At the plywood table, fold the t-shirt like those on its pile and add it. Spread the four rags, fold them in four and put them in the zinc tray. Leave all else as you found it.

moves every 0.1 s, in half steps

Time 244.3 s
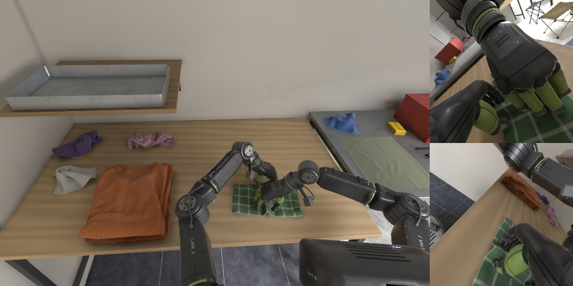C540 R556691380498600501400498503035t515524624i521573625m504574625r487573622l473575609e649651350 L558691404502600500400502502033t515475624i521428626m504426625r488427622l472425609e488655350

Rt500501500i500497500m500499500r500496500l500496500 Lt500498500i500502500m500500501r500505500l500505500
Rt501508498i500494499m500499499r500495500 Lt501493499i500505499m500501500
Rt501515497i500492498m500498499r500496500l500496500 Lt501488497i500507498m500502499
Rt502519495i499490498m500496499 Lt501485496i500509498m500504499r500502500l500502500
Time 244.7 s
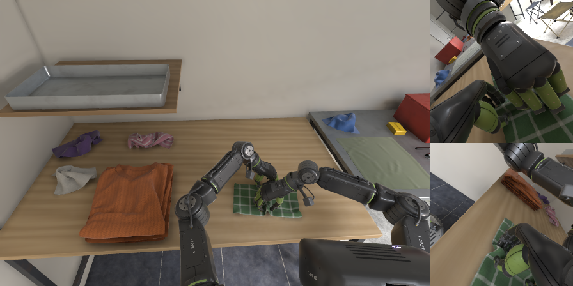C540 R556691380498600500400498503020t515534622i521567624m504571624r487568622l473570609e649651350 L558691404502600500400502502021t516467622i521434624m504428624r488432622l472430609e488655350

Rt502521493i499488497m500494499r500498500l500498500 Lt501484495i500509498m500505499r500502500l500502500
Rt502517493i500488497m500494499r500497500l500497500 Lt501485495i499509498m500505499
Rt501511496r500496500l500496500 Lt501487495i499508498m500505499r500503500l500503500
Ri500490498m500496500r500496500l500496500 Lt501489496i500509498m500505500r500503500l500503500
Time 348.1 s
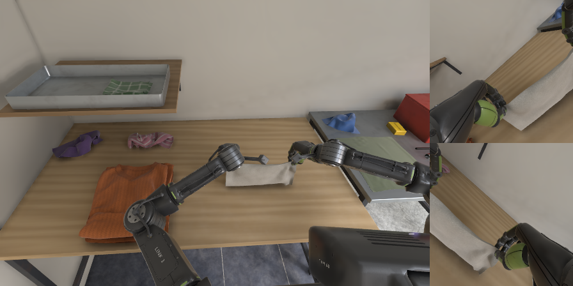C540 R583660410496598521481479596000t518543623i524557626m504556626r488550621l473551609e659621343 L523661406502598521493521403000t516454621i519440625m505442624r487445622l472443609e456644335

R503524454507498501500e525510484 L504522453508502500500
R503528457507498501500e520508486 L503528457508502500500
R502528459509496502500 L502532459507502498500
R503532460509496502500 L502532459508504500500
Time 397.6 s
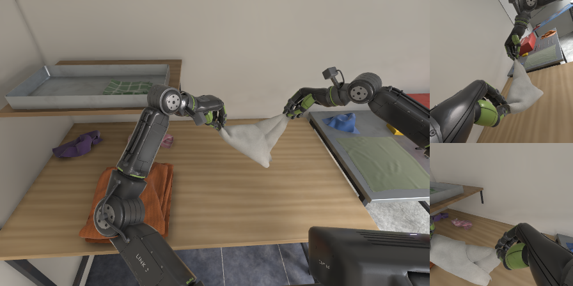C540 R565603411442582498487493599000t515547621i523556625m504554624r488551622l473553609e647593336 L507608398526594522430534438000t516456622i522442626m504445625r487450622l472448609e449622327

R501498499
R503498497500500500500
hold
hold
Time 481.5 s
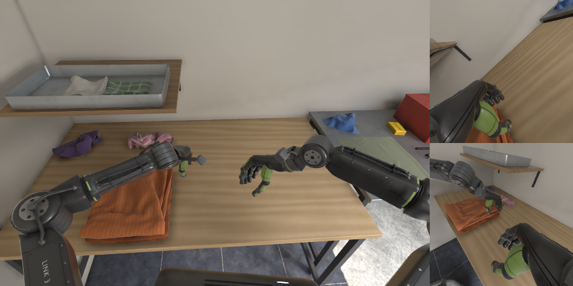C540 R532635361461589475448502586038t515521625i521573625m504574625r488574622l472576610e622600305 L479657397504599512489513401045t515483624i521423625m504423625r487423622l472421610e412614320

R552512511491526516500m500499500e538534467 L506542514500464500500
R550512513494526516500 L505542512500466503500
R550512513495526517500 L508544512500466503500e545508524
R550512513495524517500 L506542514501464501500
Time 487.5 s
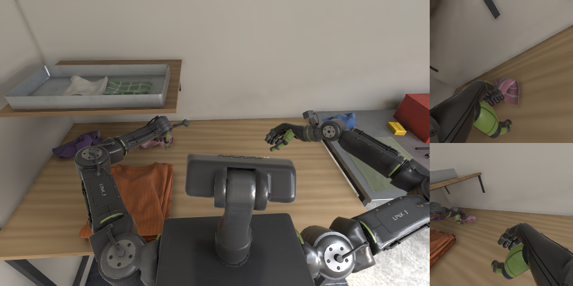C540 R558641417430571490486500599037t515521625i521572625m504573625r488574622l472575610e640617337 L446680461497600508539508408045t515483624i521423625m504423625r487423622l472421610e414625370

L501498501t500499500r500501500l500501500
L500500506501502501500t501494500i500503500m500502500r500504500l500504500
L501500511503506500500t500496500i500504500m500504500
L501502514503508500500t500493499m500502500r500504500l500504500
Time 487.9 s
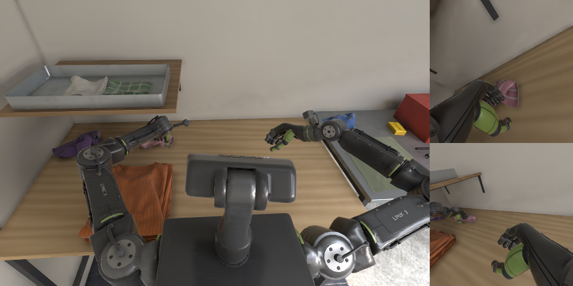C540 R558641417430571490486500599037t515521625i521572625m504573625r488574622l472575610e640617337 L446680463497600509537510408038t515479624i521426625m504425625r487426622l472424609e415625370

L502502515501508501500t500497500i500503500m500504500r500503500l500503500
L501502517501508501500t500495500i500503500m500502500r500504500l500504500
L501502517503508500500t501487497i500508499m500505499r500504500l500504500
L501504517503508500500t500497500i500504500m500505500r500505500l500505500
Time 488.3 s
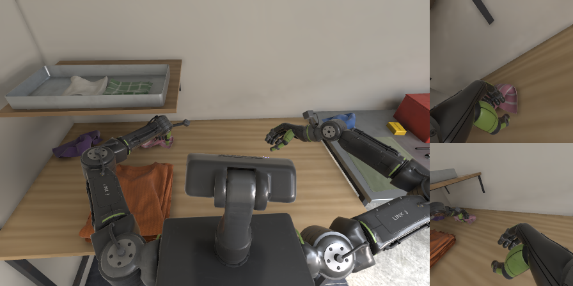C540 R558641417430571490486500599037t515521625i521572625m504573625r488574622l472575610e640617337 L447681467497599510531511406023t516469623i521432625m504430625r487431622l472429610e417627372

L501504517503508500500t500500501i500503500r500504500l500505500
L501506517501506501500t499502502i500502501m500504501r500505500l500505500
L501512514501506501500t500499501i500503500m500505500r500504500e513504506
L502516513503508500500t500497500i500504500m500505500r500503500l500503500
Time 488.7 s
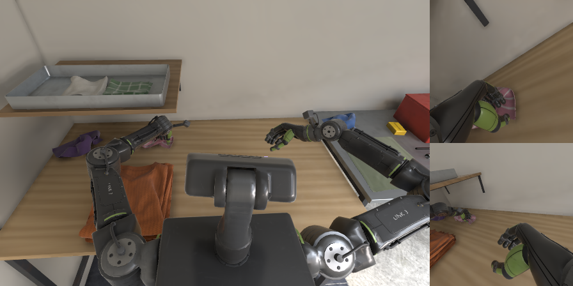C540 R558641417430571490486500599037t515521625i521572625m504573625r488574622l472575610e640617337 L448684471497599511526512404020t515470624i521435625m504436625r487437622l472435610e420628373

L498520509501506499500t500496499m500502499
L497524503500504500500t501489497i500506499m500502499
L499526501t500498500i500501500m500501500
L500524500t500495499i500502499m500502500
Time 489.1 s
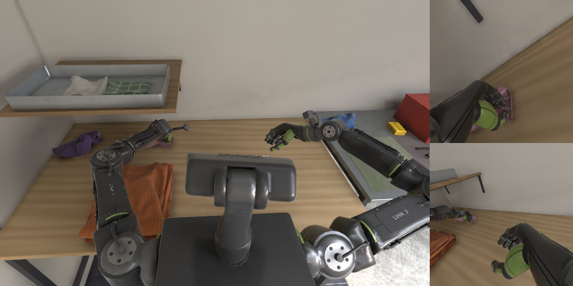C540 R558641417430571490486500599037t515521625i521572625m504573625r488574622l472575610e640617337 L448689472497599512523512404011t516464623i521439625m504438625r487438622l472436610e421631374

L501520499t499502501i500500501m500499500
L500514497t499504501i500499501m500500501
hold
L497502497t500505501m500501500
hold
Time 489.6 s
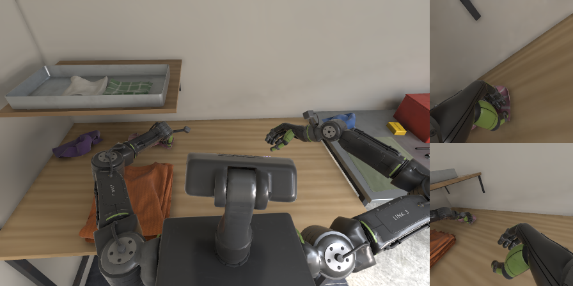C540 R558641417430571490486500599037t515521625i521572625m504573625r488574622l472575610e640617337 L448691472497599512523512404012t515465623i521438626m504438625r487438622l472436610e421633374

Lt500505502
Lt500508501i500498500m500497500r500498500l500497500
L497502500499500499500t500509501
L496502502t500512501i500496500m500495500r500496500l500495500
L497504503497500500500t500511501m500497500
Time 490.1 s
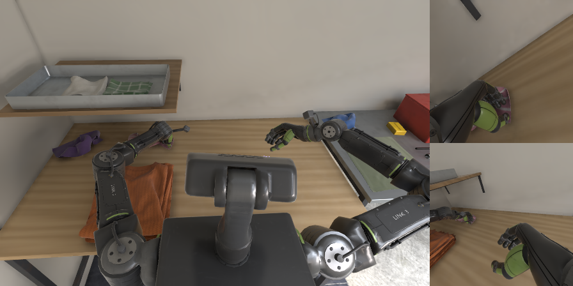C540 R558641417430571490486500599037t515521625i521572625m504573625r488574622l472575610e640617337 L448691473498599512523512403020t515470624i521436626m504435625r487435622l472433610e422633375

L497504503496500499500t500513501i500495500m500495500r500495500l500495500
L497504503496500499500t500512501
L497504503t500513500i500495499m500495500r500495500l500495500
L496504502497500500500t500511500i500496500
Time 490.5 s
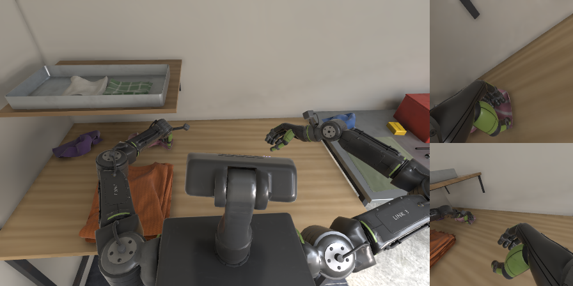C540 R558641417430571490486500599037t515521625i521572625m504573625r488574622l472575610e640617337 L448691474498600509523509403034t514479624i521431625m504430625r487430622l472427610e424633376

L495504503496500499500t501511500i500495500m500495500r500495500l500495500
L496504504i500496500r500496500
L497504503497500500500t501508500i500495500m500495500r500495500l500496500
L497506503496500499500r500495500
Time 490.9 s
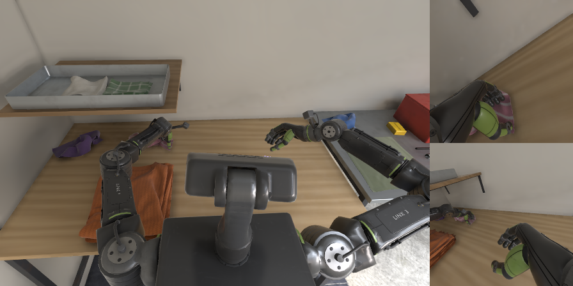C540 R558641417430571490486500599037t515521625i521572625m504573625r488574622l472575610e640617337 L447691476499600507523507403048t515488624i521425625m504425625r487424622l472422610e427634377

L497506503496500499500t501504500
L497506500496500499500t501502500r500499500
L499506499496500499500t500496500i500502500m500501500r500507500l500506500
Lt500489500i500504500m500502500
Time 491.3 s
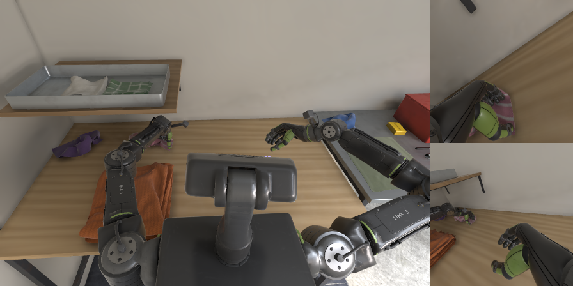C540 R558641417430571490486500599037t515521625i521572625m504573625r488574622l472575610e640617337 L447691476500600503523503403051t515490624i521424625m504423625r487423622l472422610e430635378

Lt501485499i500506499m500503499
Lr500502500
Lt501493500i500503500m500503500r500503500l500503500
Lt500499500r500504500l500504500
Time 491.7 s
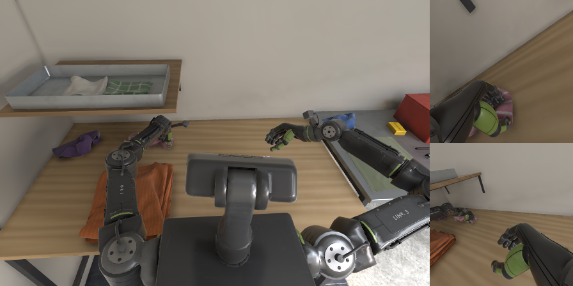C540 R558641417430571490486500599037t515521625i521572625m504573625r488574622l472575610e640617337 L447692476500600503523503403034t515477623i521430625m504426624r487429622l472427610e430635378

Lt500501501m500502501r500504500
Lm500502500r500503500l500503500
L497504497m500502500r500502500
Lt500502500i500499500m500501500r500499500l500499500
L496506499i500498500m500499500r500496500l500496500
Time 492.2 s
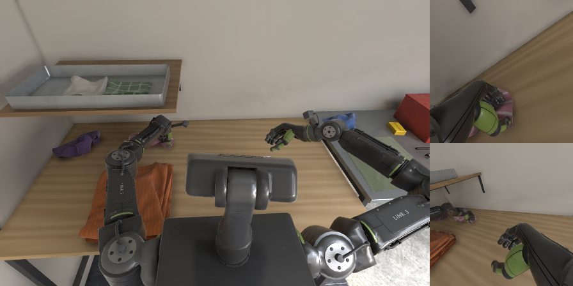C540 R558641417430571490486500599037t515521625i521572625m504573625r488574622l472575610e640617337 L447692476500600503523503403032t515477624i521430625m504429625r487433622l472431610e430635378

L497506500i500497500m500498500r500493500l500493500
L497506500t500501501i500499500m500499500r500498500l500498500
Lt500496500i500502500m500502500r500504500l500504499
L496506499501500501500t501490499i500506499m500503499
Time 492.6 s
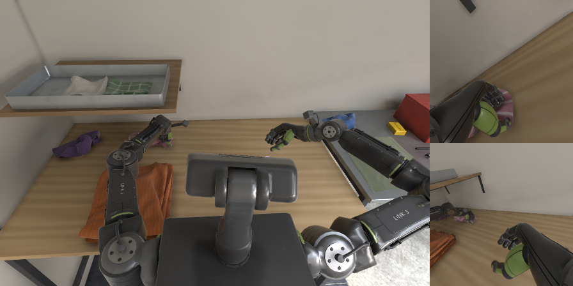C540 R558641417430571490486500599037t515521625i521572625m504573625r488574622l472575610e640617337 L447691477500600503523503403035t515478624i521429625m504428625r487430622l472428609e431635378

Lt501482496i500509498m500505499
L497506500t502475493i500513497m500507498r500502500l500502500
L497504500t502480493i500511497m500507498r500502500l500503500
L497500500503500500500t501488496i500508498m500506499r500504500l500504500
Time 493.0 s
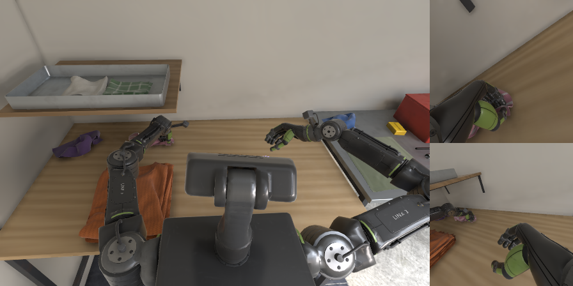C540 R558641417430571490486500599037t515521625i521572625m504573625r488574622l472575610e640617337 L447692477499600503523503403002t517455618i521441622m504436623r487434622l472433609e431635378

Lt501495499m500504500r500505500l500504500
Li499506499m500503500l501504500
L499500499m500503500r500504500l501504500
L497500500501500501500t501494498i499507498m500503500r500503500l500504500
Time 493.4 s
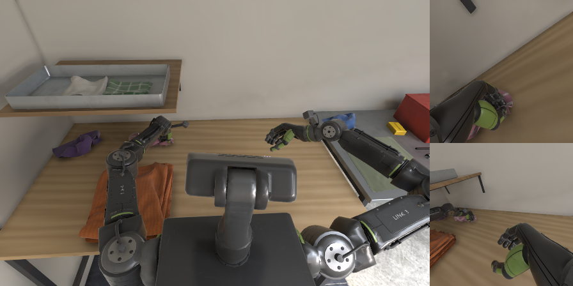C540 R558641417430571490486500599037t515521625i521572625m504573625r488574622l472575610e640617337 L446692478499600504523505403000t516455619i521441623m504440623r487440622l473438609e431635378

Lt501494498i500508498m500503500r500503500
L499502499503500500500t501491497i500509498m500503500
L499502499t502487495i500512497m500505499r500502500l500501500
L499502499503500500500t502485494i500513496r500502500l500502500
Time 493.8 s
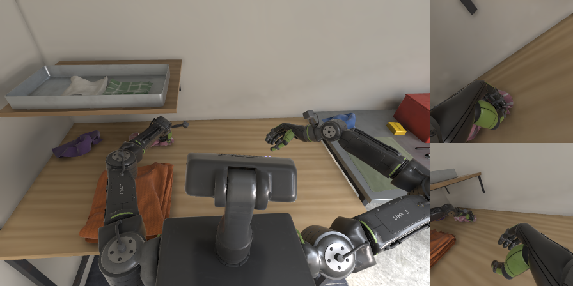C540 R558641417430571490486500599037t515521625i521572625m504573625r488574622l472575610e640617337 L446692478499600506523506403000t516456620i521442624m504442624r487443622l472440609e430635378

Lt502483493i499514495m501506498r500503500l500503500
hold
Lt501485493i499514495r500502500l500502500
Lt502483492i500516494m500506498r500502500l500502500
Lt502482491
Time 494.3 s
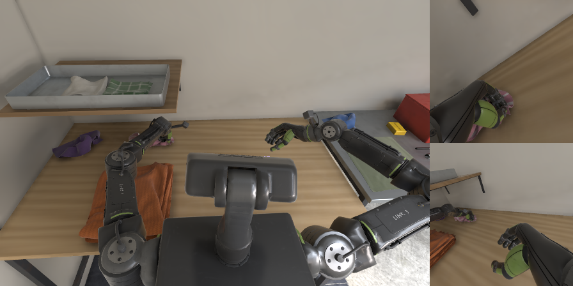C540 R558641417430571490486500599037t515521625i521572625m504573625r488574622l472575610e640617337 L446692478499600507523508403000t517455621i521441625m505444624r487446622l472444609e430635378

Li499517494m500507498
Lt501481491l500501500
Lr500501500
Lt501480490i497518493m500506497r500502500l500502500
Lt501479490
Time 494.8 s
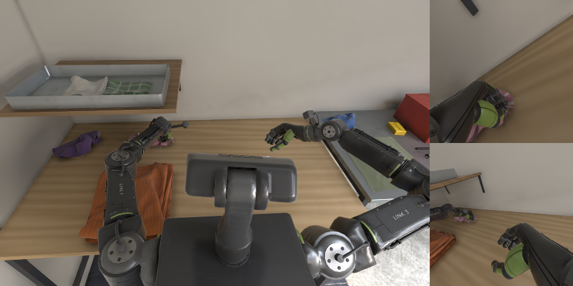C540 R558641417430571490486500599037t515521625i521572625m504573625r488574622l472575610e640617337 L446692478499600508523508403000t517455621i522442626m504446624r487448622l472446609e430635378

hold
hold
hold
L498500496i500519492
L501494493r500501500
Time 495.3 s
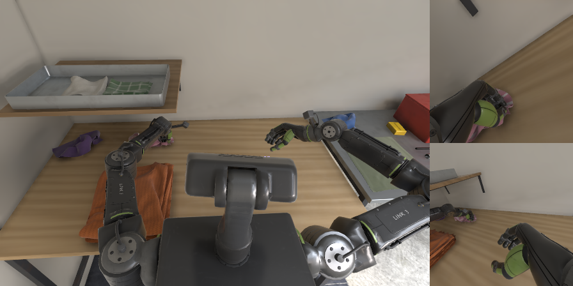C540 R558641417430571490486500599037t515521625i521572625m504573625r488574622l472575610e640617337 L447692478499600507523507403000t516455621i519441626m503446624r487449622l472447609e430635378

L505484491501500501500
L509474490504500501500
L508470488e487476497
L508472488503500500500
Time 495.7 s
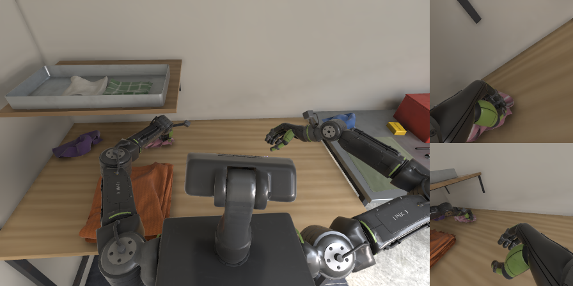C540 R558641417430571490486500599037t515521625i521572625m504573625r488574622l472575610e640617337 L448687476498600509523510403000t516455621i519441626m503446624r487450622l472447609e427632377

L506476490
L504484493
L503490497
hold
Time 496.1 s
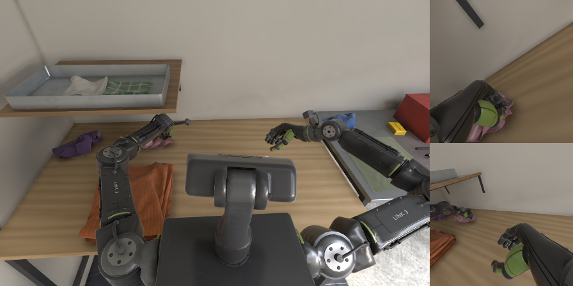C540 R558641417430571490486500599037t515521625i521572625m504573625r488574622l472575610e640617337 L449684475498599510523510403000t516455621i519441626m503446624r487450622l472447609e425629376

hold
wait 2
L511496497501500501500
L524492497504500501500
L539486495506500500500
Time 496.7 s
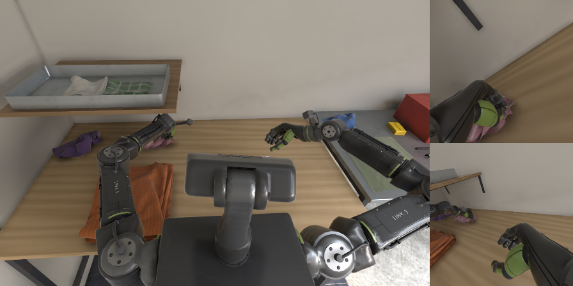C540 R558641417430571490486500599037t515521625i521572625m504573625r488574622l472575610e640617337 L452684475497599511523512403000t516455621i519441626m503446624r487450622l472447609e426629376

L548484494507500501500
L553482494509500502500
L553482491509500502500
L553482491507500501500
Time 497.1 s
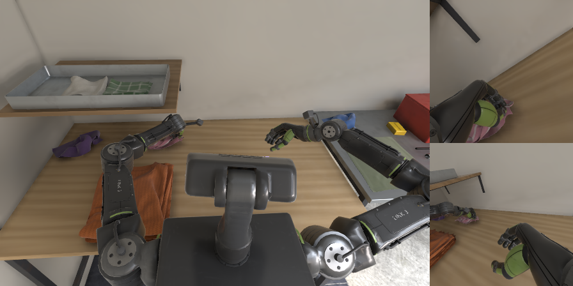C540 R558641417430571490486500599037t515521625i521572625m504573625r488574622l472575610e640617337 L463680474496598517523517404000t516455621i519441626m503446624r487450622l472447609e429628378

L552482490507502501500e520488507
L552482490509502502500e520484504
L552482487509502502500
L551482484509504502500
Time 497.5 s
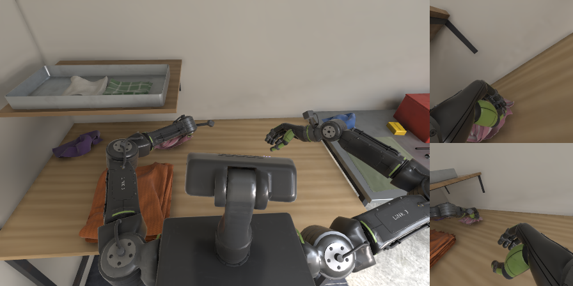C540 R558641417430571490486500599037t515521625i521572625m504573625r488574622l472575610e640617337 L475677473495597523522523405000t516455621i519441626m503446624r487450622l472447609e433625379

L550482486509504502500
L539486489507502501500
L529488491506502500500
L514492494
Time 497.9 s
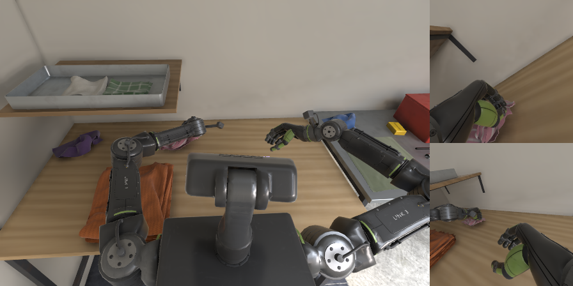C540 R558641417430571490486500599037t515521625i521572625m504573625r488574622l472575610e640617337 L484674471494596528519529406000t516454621i519441626m503446624r487450622l472447609e436624380

hold
hold
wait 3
L496498499
hold
